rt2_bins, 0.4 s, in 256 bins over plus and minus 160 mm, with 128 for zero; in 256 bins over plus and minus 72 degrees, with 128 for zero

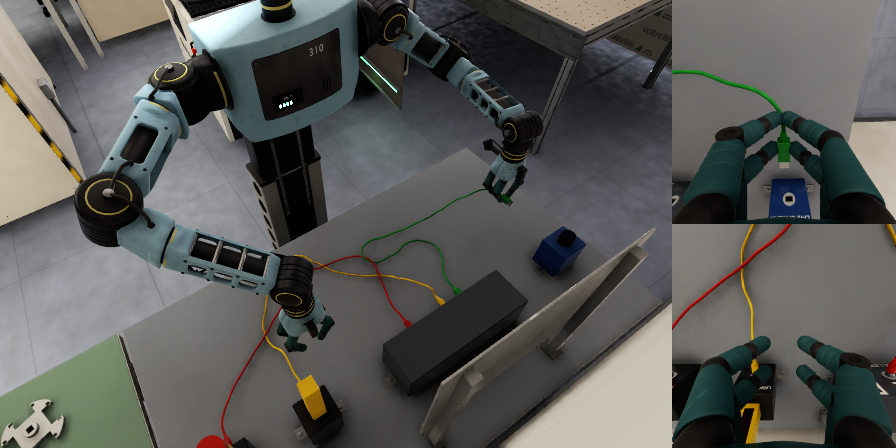R 464 -231 130, 0 0 -100, 0 100 0, 27, tips 18 -22 131, 19 22 131, -19 22 131, -19 -22 131. L 385 416 86, 0 0 -100, 4 100 0, 0, tips 19 4 132, 19 -9 132, -19 -12 131, -19 12 131. Base. Camera 826 -325 966, -54 28 -79, 53 84 -6

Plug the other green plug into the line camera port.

0 128 128 128 128 128 128 192 128 128 128 128 128 128 128 128 128 128 128 128 159 129 123 128 128 128 255 128 128 128 128 128 128 128 128 128 128 128 128 128 128 128
